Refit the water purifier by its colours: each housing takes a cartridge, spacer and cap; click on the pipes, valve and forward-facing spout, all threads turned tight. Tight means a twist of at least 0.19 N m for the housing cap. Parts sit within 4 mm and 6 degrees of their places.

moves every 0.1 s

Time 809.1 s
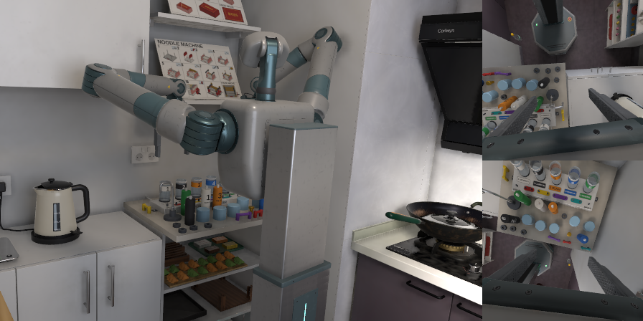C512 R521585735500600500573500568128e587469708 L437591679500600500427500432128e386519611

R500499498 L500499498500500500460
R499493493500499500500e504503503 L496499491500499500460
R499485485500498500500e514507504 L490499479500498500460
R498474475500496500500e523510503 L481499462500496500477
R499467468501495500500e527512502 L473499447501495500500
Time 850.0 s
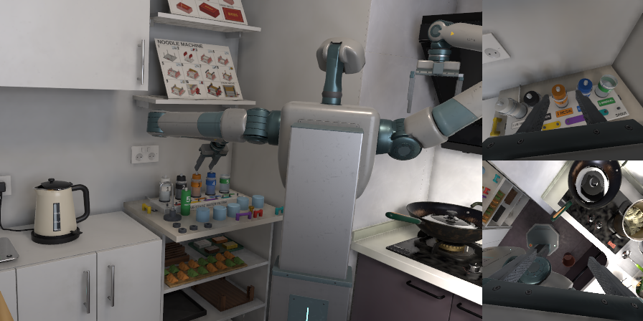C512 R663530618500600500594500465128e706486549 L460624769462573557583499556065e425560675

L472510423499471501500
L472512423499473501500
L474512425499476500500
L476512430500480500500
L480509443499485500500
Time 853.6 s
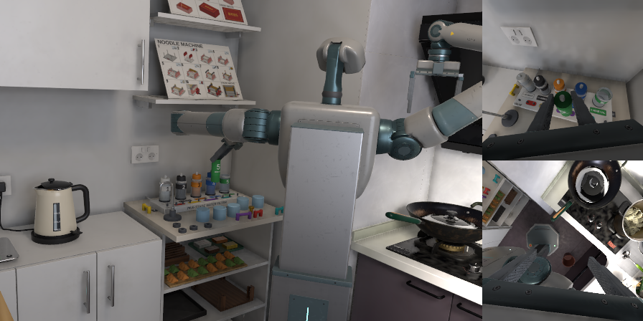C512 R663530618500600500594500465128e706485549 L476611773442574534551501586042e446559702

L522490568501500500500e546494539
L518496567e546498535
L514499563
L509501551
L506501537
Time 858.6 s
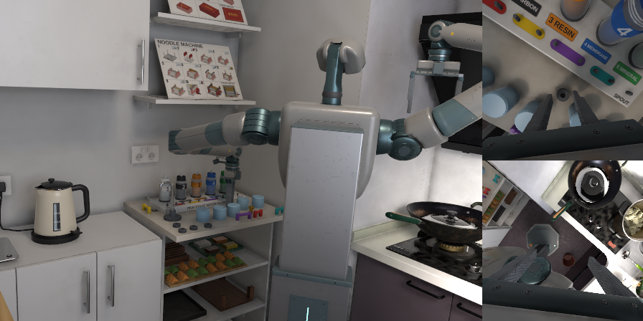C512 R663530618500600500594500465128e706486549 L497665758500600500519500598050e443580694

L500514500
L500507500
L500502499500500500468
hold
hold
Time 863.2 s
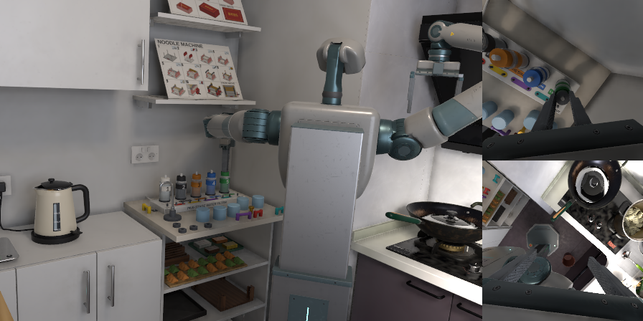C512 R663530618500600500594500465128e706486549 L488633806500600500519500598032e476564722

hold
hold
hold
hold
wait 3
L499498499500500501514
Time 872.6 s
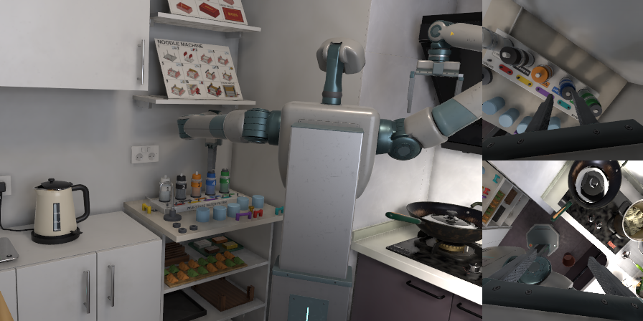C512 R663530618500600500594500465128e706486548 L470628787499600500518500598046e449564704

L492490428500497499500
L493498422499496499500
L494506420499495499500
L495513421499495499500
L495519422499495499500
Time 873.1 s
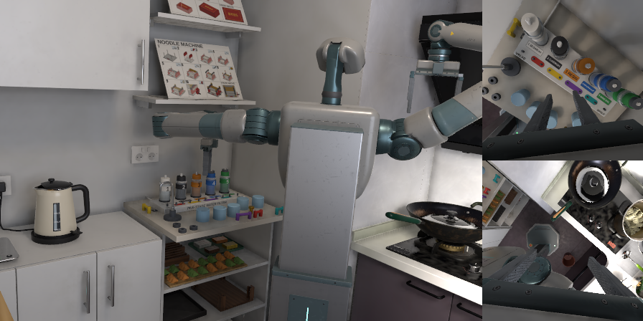C512 R663530618500600500594500465128e706486549 L467628755500600501512499599050e427561679

L495522422499495499500
L495525422499495499500
L495526423499495499500
L495529424499496499500
L496531426499497499500
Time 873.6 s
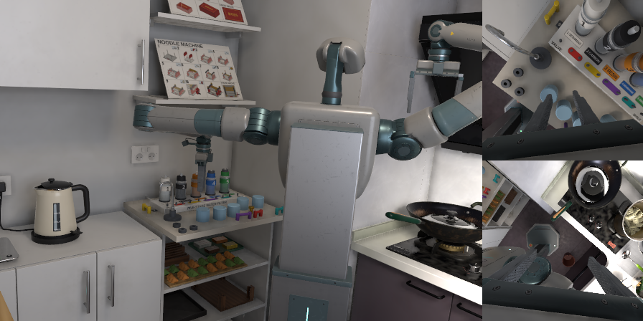C512 R663530618500600500594500465128e706485549 L464639722500600501505499600050e416551654

L497534428499497500500
L498537430e494481467
L498539434
L499538440499499499500
L499531451
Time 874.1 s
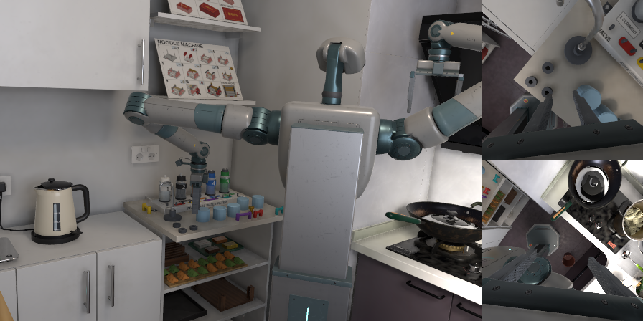C512 R663530618500600500594500465128e706485549 L462656692500600501502499600050e413542640

L500523464
L500512480
hold
hold
hold
hold
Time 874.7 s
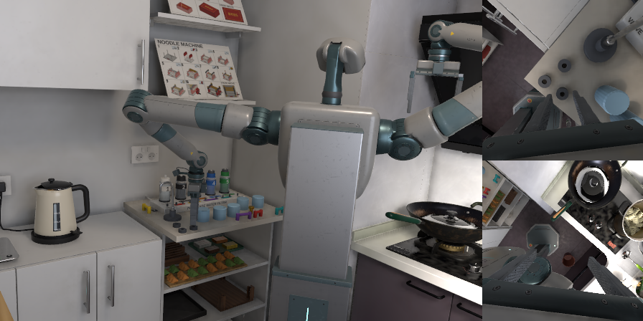C512 R663530618500600500594500465128e706485549 L461662683500600500502500600050e413541638

hold
L501500500
L501500501
hold
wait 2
L500508498
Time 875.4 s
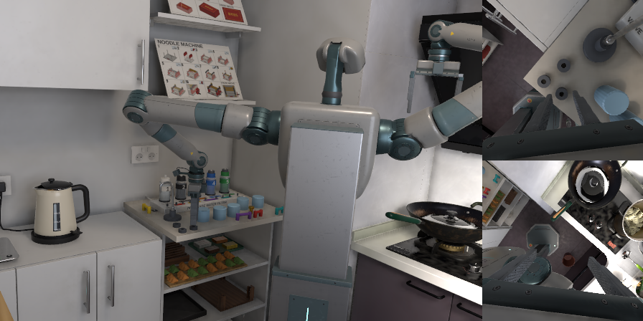C512 R663530618500600500594500465128e706485549 L462662683500600500502500600050e413541639

L500517497
L500519497
L500514498
L500507499
L501503500500500500468
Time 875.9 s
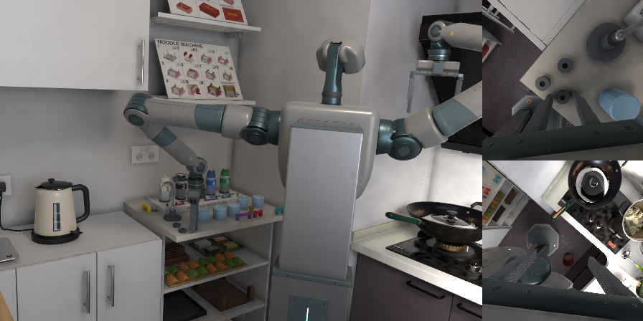C512 R663530618500600500594500465128e706485549 L461669683500600500502500600050e413544642

hold
hold
L500499499
L500497500
L499487507
L498474517
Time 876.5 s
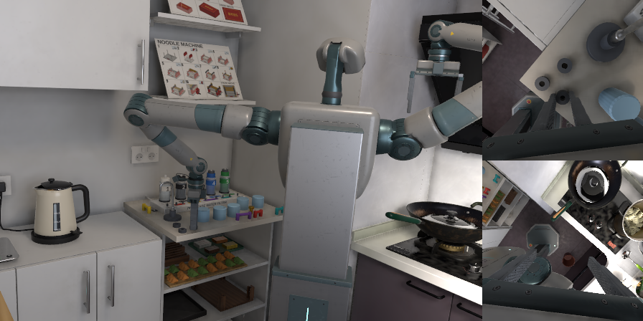C512 R663530618500600500594500465128e706485549 L461668683500600500502500600033e413544642

L496461532
L495455546
L494453557
L494454562
L495458566
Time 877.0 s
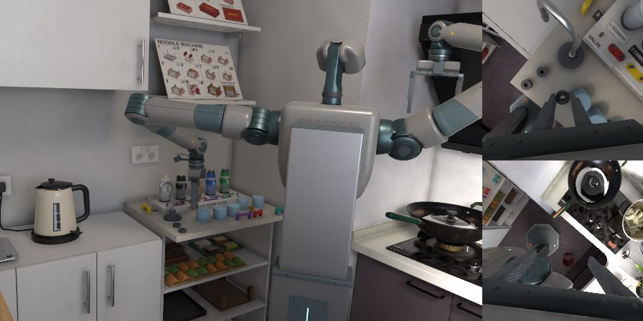C512 R663530618500600500594500465128e706485549 L459649704500600500502500600033e413544643

L496462568
L496466571
L496469572
L495472572
L495474573e521522553
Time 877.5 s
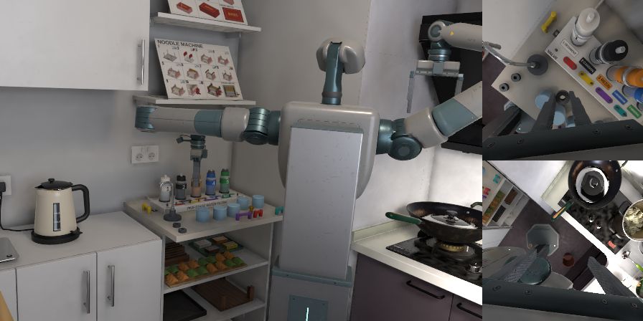C512 R663530618500600500594500465128e706485549 L457634735501600499502501600033e418555661

L493478574501499501500e525519554
L493481575e530514557
L492488573
L492493569
L493498556502500502500
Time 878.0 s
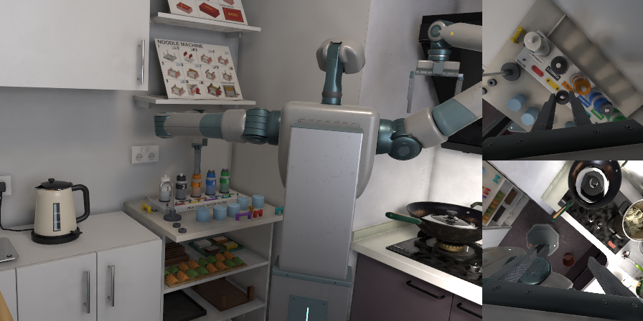C512 R663530618500600500594500465128e706486549 L455627768502600498501502600033e432562686

L494500541
L496501522
L497500509
hold
hold
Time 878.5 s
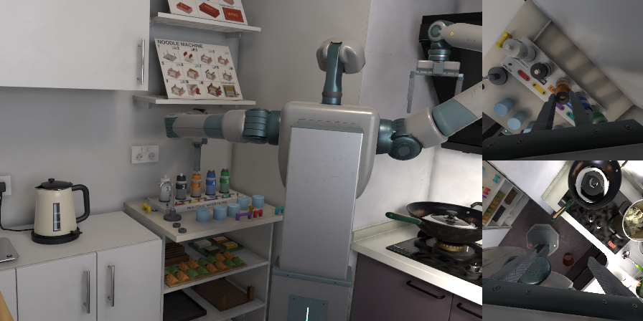C512 R663530618500600500594500465128e706486548 L453627779500600500501500600033e439563695

hold
L501503500
L501507500
L501512500
L500515499
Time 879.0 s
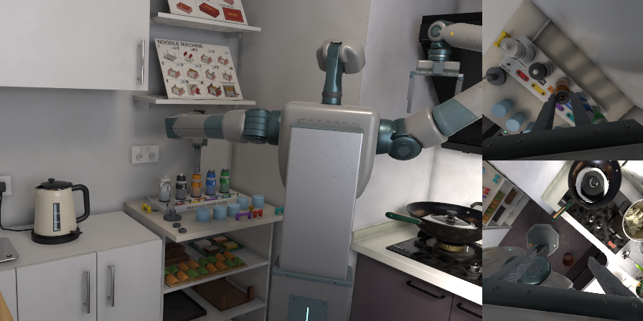C512 R663530618500600500594500465128e706486549 L453630779500600500501500600033e439564695

L500515499
L500514498
L500512499
L500514499
L500515499
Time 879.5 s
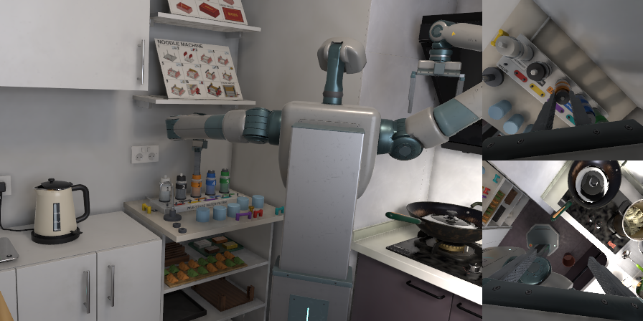C512 R664530617500600500594500465128e706485549 L453633779500600501501499600033e440565695

L500514499
L500508499
L500501499
L500500499
hold
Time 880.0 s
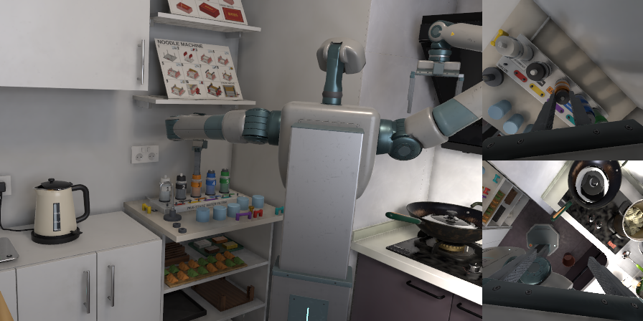C512 R663530618500600500594500465128e706486549 L453633779500600500501500600033e440565695

L500500498
hold
hold
L500499499499500500513
L500496499
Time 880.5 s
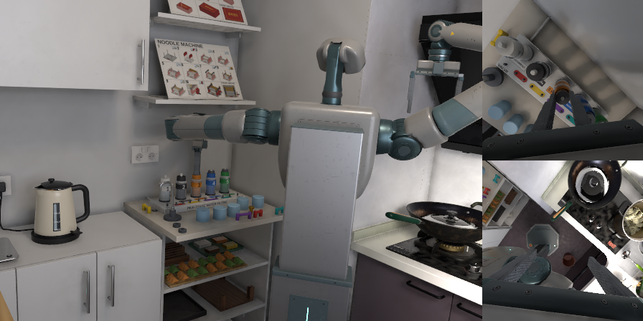C512 R663530618500600500594500465128e706486549 L453633779500600501501499600038e439565695

L500489493
L500481482
L499479462
L497483444500500500504
L495494431
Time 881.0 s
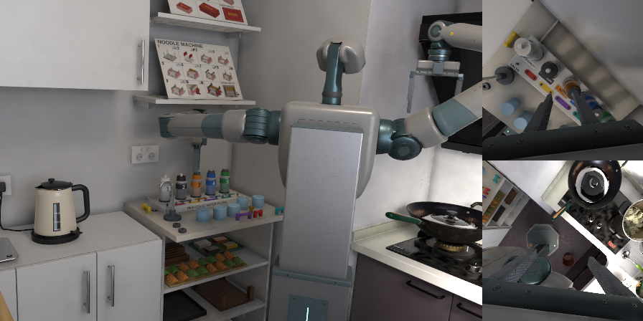C512 R663530618500600500594500465128e706486548 L453627769499600500501500600050e432562686

L494504426
L494515425
L493522426499501499500
L494528427
L494532428
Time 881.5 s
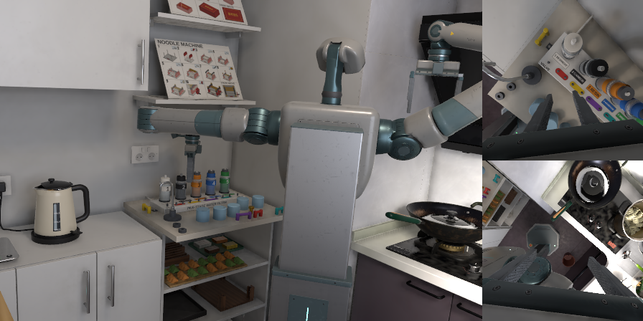C512 R663530618500600500594500465128e706485549 L449633737499600500502500600050e417553659

L495534430500501499500
L495535431
L494536432e493477459
L494537433
L493537436
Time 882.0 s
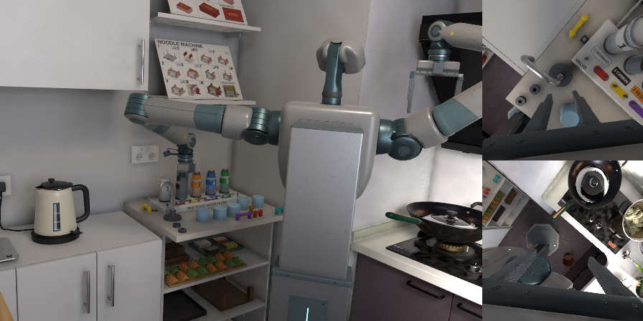C512 R663530618500600500594500465128e706485549 L446650708499600501503499600050e413542640

L493535440499499500500
L495528451
L497520464
L498510479
hold
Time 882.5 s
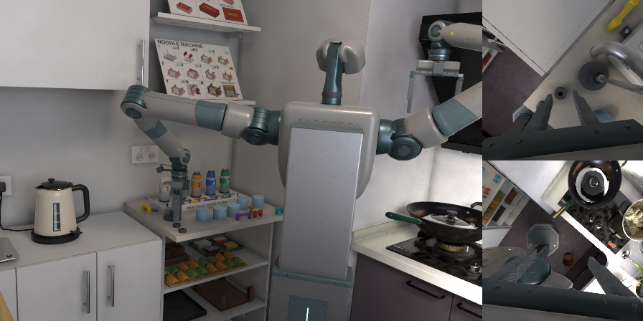C512 R663530618500600500594500465128e706485549 L443662688499600500502500600050e413537633

hold
hold
L500510499500499499500
L500518498
L500521498
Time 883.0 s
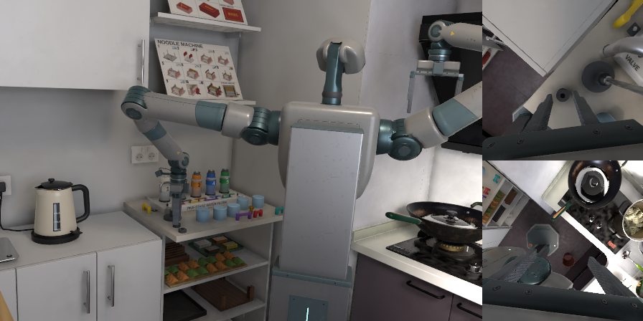C512 R663530618500600500594500465128e706485549 L443666687500600500501500600050e413538634

L500515499
L501508500
L501502499500500501468
hold
hold
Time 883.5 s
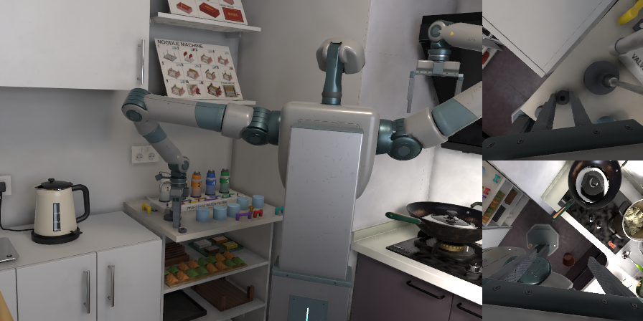C512 R663530618500600500594500465128e706485549 L443669687500600500501500600032e413540637

hold
L501497500
L501485503
L502470508
L504459524
L506455540
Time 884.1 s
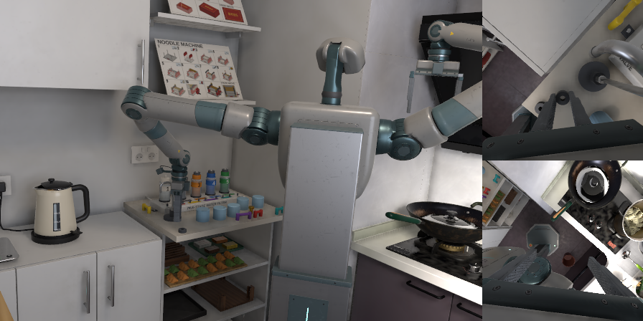C512 R663530618500600500594500465128e706485549 L443661690500600500501500600032e413537634

L504456556500499500500
L501458564
L497459567
L495459567
L494458566
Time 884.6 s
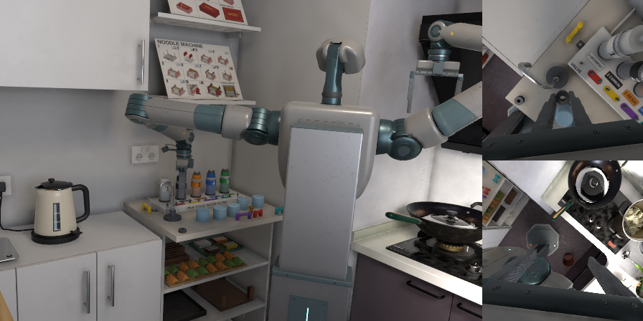C512 R663530618500600500594500465128e706485549 L444642717500600500500500600032e413544644

L494459566
L492465569
L490474571e518528555
L487484571e523525558
L485491568501501501500e526520556
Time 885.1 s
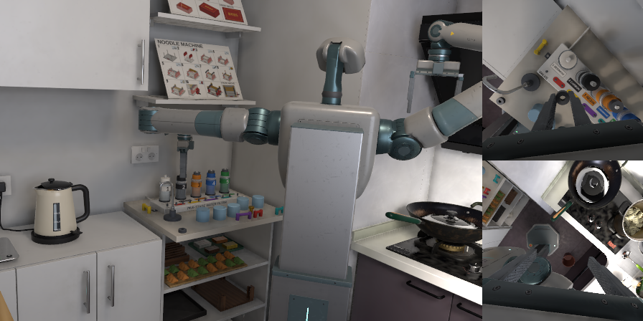C512 R663530618500600500594500465128e706485549 L440628748501600499500501600032e420556666

L486497555
L489499540
L492500522
hold
hold
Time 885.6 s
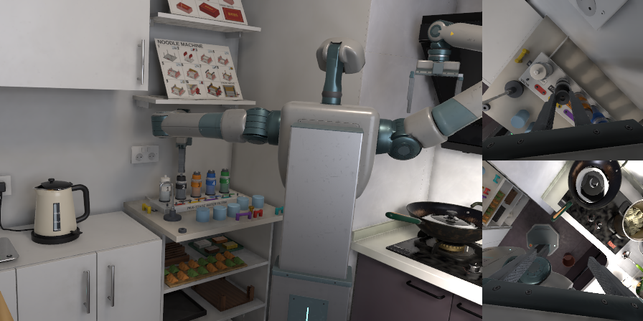C512 R663530618500600500594500465128e706486549 L436628765500600500501500600032e428561681

hold
hold
L501503499
L501506499
L501511499
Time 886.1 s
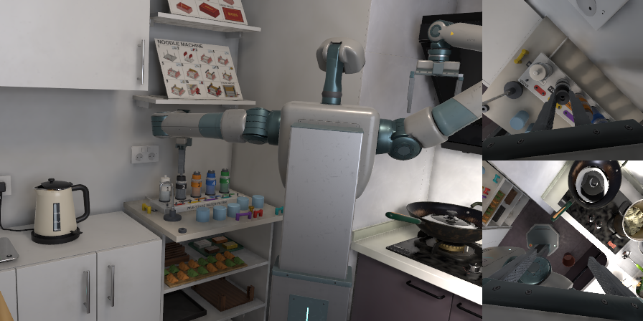C512 R663530618500600500594500465128e706485549 L436629765500600500501500600032e428561681

L501513498
L501514498
L501512499
L501511499
L501513499
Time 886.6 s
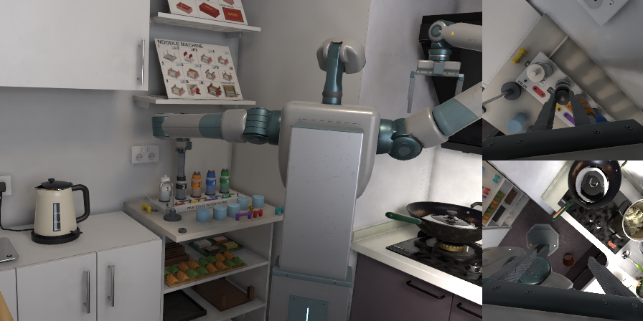C512 R663530618500600500594500465128e706485549 L436633765500600500501500600032e428562681

hold
hold
L500506499
L500500499
L501499499
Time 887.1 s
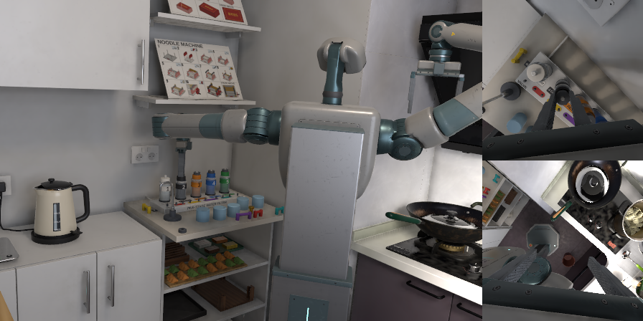C512 R663531618500600500594500465128e706485549 L436633765500600501500499600032e428562681

hold
hold
L501499498
hold
hold
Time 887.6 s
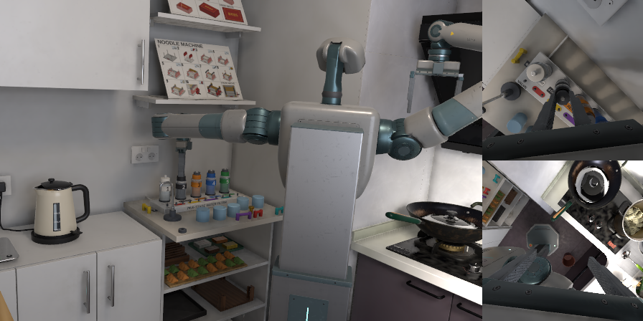C512 R663530618500600500594500465128e706485549 L436633765500600500501500600032e428562680

hold
hold
L501498498
hold
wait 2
L501498498500500500514
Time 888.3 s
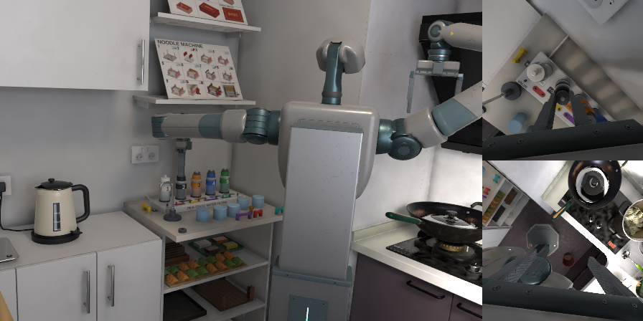C512 R663530618500600500594500465128e706485549 L436633765500600500501500600035e428562680

L501495498
L502485495
L503476489
L505479473
L508490455500500500504
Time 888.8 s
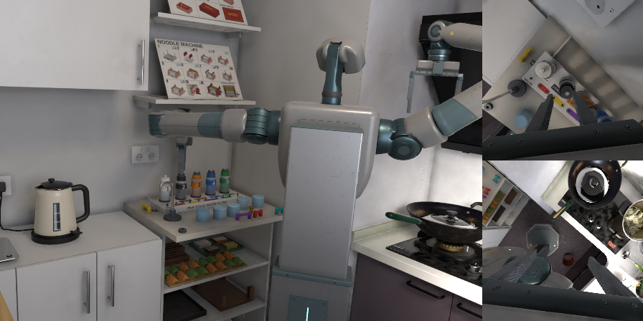C512 R663530618500600500594500465128e706485549 L437627760500600500501500600050e426560677

L511506439
L513518430
L514527427
L515531426
L515532427
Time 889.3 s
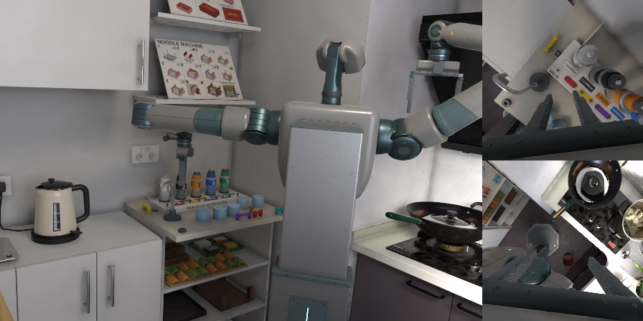C512 R663530618500600500594500465128e706485549 L442636730499600501501499600050e416550654

L515533427
L514532427499501499500e494476461
L513532426e496477464
L513530426e498479467
L513530426
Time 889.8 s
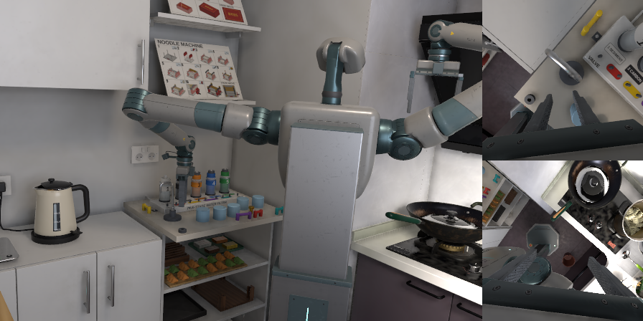C512 R663530618500600500594500465128e706485549 L447651698499600500502500600050e413539637

L513528429
L513526434
L511521445
L509515459499499499500
L505508477
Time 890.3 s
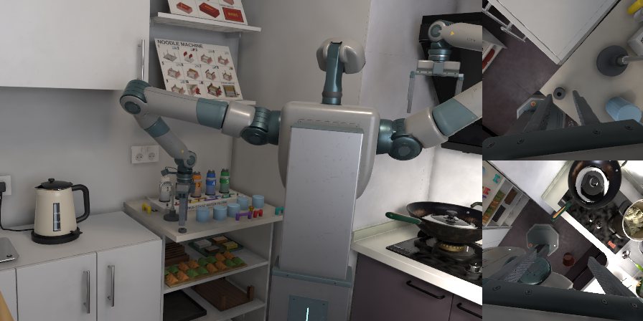C512 R663530618500600500594500465128e706485549 L451661674500600500501500600050e413533629

hold
L501501497500500500500
hold
hold
L500499500
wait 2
L500499500
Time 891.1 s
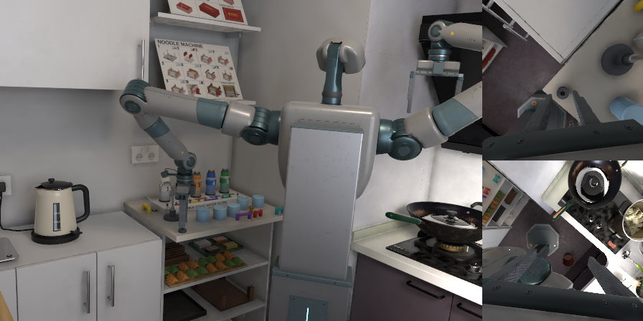C512 R663530618500600500594500465128e706485549 L451662672500600500501500600050e413532629

L500500501
hold
hold
L500499500
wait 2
L500509499
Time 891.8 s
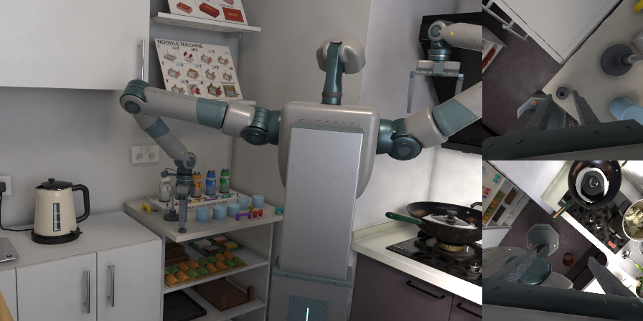C512 R663530618500600500594500465128e706485549 L451662673500600500501500600050e413532629

L500518498
L500520498
L500515499
L500508500
L500503499500500500468
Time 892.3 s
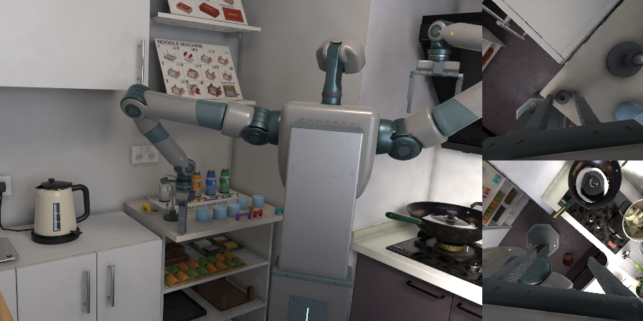C512 R663530618500600500594500465128e706485549 L451669673500600500501500600050e413537633

hold
hold
hold
L501497501
L500487505
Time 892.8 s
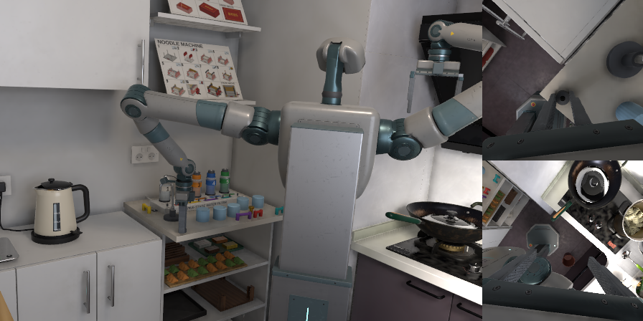C512 R663530618500600500594500465128e706485549 L451668673500600500501500600032e413537633

L499476513
L497467529
L495464546500501500500
L493464558e499510507
L492465563
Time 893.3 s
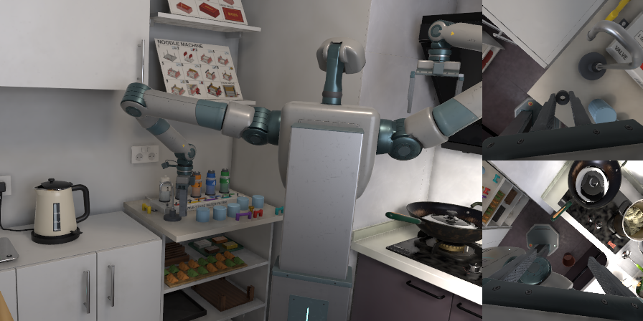C512 R663530618500600500594500465128e706485549 L449654690500600499502501600032e413535632

L491464564501501500500
L489463563
L487462562
L485462561
L481462560500500501500
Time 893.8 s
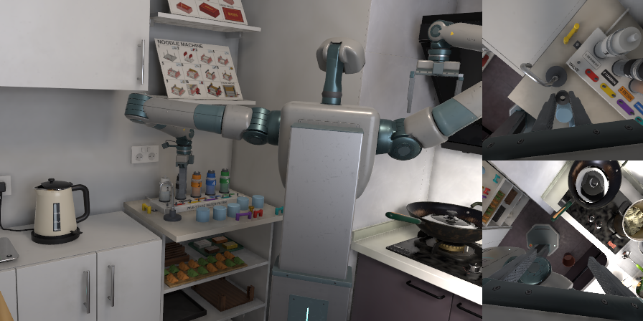C512 R663530618500600500594500465128e706485549 L443638718501600500503500600032e413543642

L476463559
L468469557500499501500
L460477554
L456486550501499501500
L455494545501499501500
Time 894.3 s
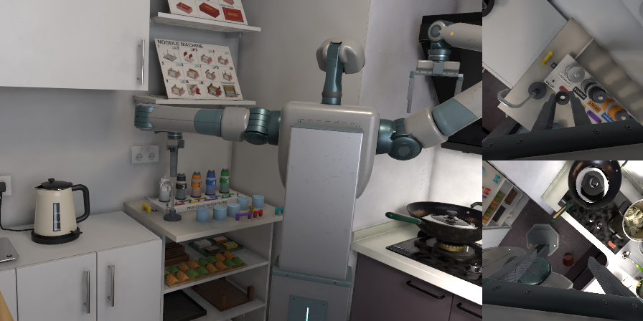C512 R663530618500600500594500465128e706485549 L428627743501600499502501600032e417552657

L462499535
L470501524
L482501513
hold
hold
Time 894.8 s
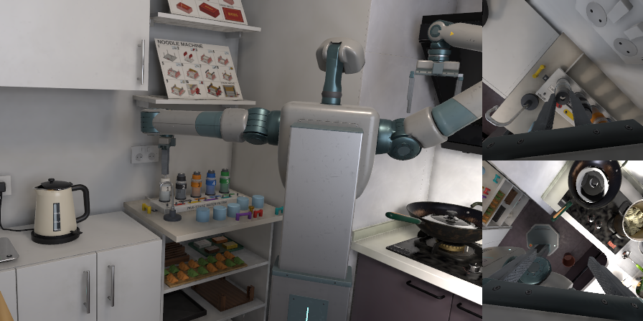C512 R663530618500600500594500465128e706486549 L418628752501600500501500600032e420557667

hold
hold
hold
hold
hold
L502498498
